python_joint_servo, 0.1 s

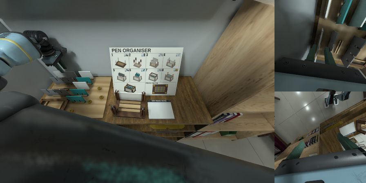R joints 17 120 29 130 -50 89 -132, 290 -321 359, 0 0 -100, 0 100 0, 110. L joints 94 65 -78 53 -95 84 -88, 503 643 113, 4 2 -100, -96 -26 -5, 28. Torso joints 472. Base. Head 15 53. Camera 140 19 543, 58 15 -80, 26 -97 0
right.servo_j([0.299, 2.094, 0.502, 2.270, -0.870, 1.562, -2.306])
right.gripper.move(0.110)
left.servo_j([1.646, 1.137, -1.353, 0.921, -1.662, 1.469, -1.528])
left.gripper.move(0.028)
torso.move(0.472)
base.move(0.000, 0.000, 0.000)
head.move(0.259, 0.931)

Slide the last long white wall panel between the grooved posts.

left.servo_j([1.585, 1.112, -1.355, 0.880, -1.647, 1.402, -1.546])
